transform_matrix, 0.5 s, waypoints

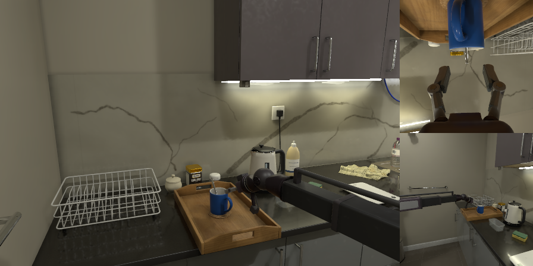R 955 238 150, 83 22 -52, -25 97 0, 45. Camera 55 645 582, 94 -29 -20, -29 -96 -1
matrix: -0.501 -0.251 0.828 0.955 -0.128 0.968 0.216 0.238 -0.856 0.002 -0.517 0.150; gripper: 0.045

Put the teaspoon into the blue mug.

done
